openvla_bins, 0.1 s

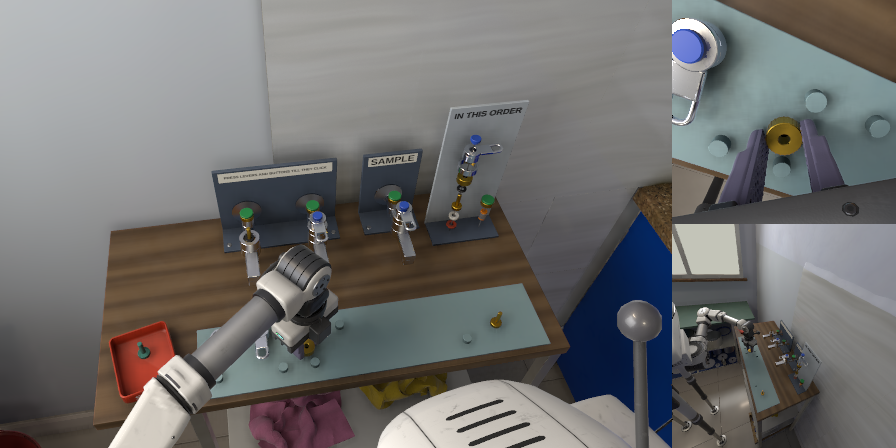R -52 214 998, -2 64 77, 69 -55 48, 28. Base. Camera 924, 3 -64 -76

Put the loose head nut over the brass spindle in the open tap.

128 124 123 128 128 128 0 128 128 128
